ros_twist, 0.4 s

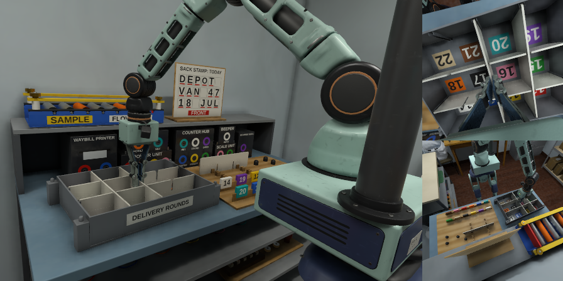R 510 207 855, 0 0 -100, -6 100 0, 3. Base. Camera -196 522 1171, 75 -62 -23, -62 -78 9

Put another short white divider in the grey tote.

twist: {linear: {x: 0.000, y: 0.000, z: -0.001}, angular: {x: 0.00, y: 0.00, z: 0.00}}
gripper: {position: 0.022}
cmd_vel: {linear: {x: 0.000, y: 0.000}, angular: {z: 0.000}}
